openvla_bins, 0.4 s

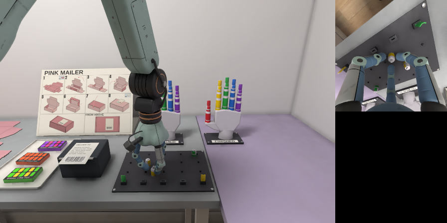R -41 161 590, 3 93 37, -47 -31 83, 28, tips 0 -22 146, 18 11 147, -19 11 146. Base. Camera 400, -3 -93 -36

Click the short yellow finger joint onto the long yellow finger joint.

128 133 130 128 128 128 49 128 128 128 128 128 128 128 128 128 128 128 128
